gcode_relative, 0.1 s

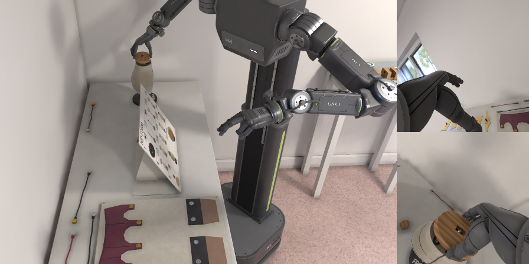R 98 -623 258, 6 6 -100, 83 -56 2, 68, tips 13 0 105, 18 81 107, 3 80 105, -11 78 102, -23 79 90. L 470 260 463, 50 -35 -79, -81 14 -57, 81, tips 13 10 103, 20 -89 104, 5 -89 105, -8 -33 56, -18 -33 50. Base. Camera 1168 784 1124, -58 -54 -60, -70 71 4

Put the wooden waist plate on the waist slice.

T1 G91 G1 X0.2 Y-0.4 Z-2.2 A0.0 B0.0 C0.0 S52.7
T1 M100 (thumb) 1.3 -0.1 -0.2
